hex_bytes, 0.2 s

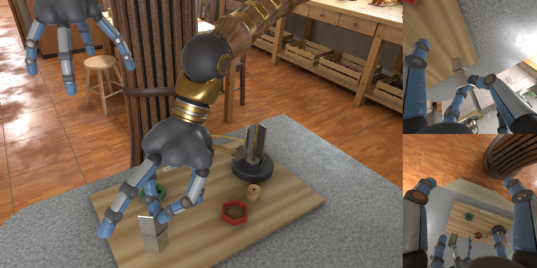R -278 282 673, 0 100 0, 99 0 11, 195, tips 0 -110 179, 109 0 179, 0 109 179, -109 0 179. L -76 438 373, -30 88 -37, 78 0 -62, 0, tips 0 9 178, 122 0 175, 0 -8 179, -123 0 173. Camera 1522, 0 58 82, 100 0 0

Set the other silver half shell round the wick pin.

8007FA80080080080000080080080080080080080080080080080080090283364085C7FD8BFFFF8008008007F380080D80080080082780080F
